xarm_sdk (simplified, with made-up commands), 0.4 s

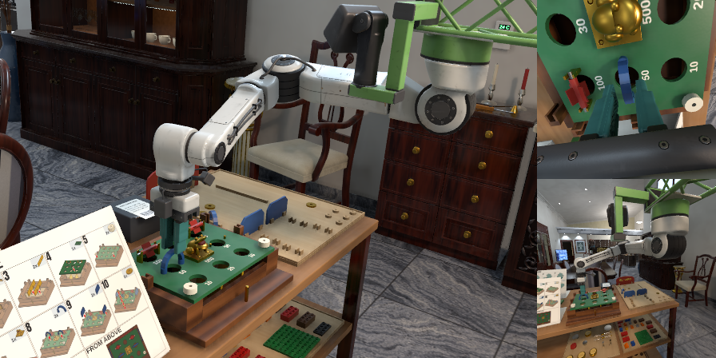R 738 403 140, 0 0 -100, -100 0 0, 24. Base. Camera -2 1268 720, 48 -80 -35, -84 -54 8
arm.set_servo_cartesian([737.9, 402.7, 140.1, -180.0, -0.1, -90.0])
arm.set_gripper_position(221)
base.move(0.0, 0.0, 0.0)

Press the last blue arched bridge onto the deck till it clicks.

arm.set_servo_cartesian([753.6, 340.3, 177.3, -180.1, -0.2, -90.0])
base.move(-0.2, 0.1, 0.0)
